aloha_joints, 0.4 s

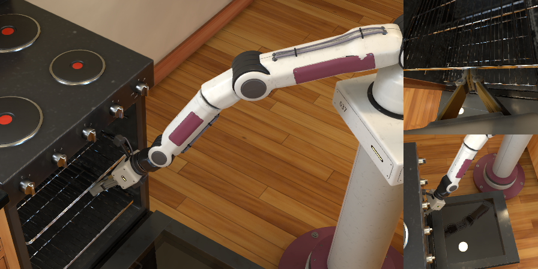R joints 18 100 47 21 -14 4, 771 -268 264, 66 -31 -69, -60 -76 -24, 0. Camera 938 1030 1750, -25 -67 -70, -95 33 3
[0.312, 1.749, 0.813, 0.372, -0.248, 0.061, 0.00]

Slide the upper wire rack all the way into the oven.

[0.326, 1.778, 0.723, 0.421, -0.201, 0.002, 0.00]
